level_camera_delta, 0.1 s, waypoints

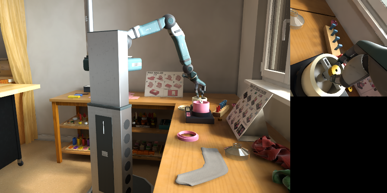R 413 318 1694, 0 100 0, 96 0 26, 9, tips 12 29 124, 18 64 125, 7 43 70. Base. Camera 1224, 0 19 98, 100 1 0

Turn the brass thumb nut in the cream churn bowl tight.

R500500500500500500505t505496500i497505500m500500500 B500500500
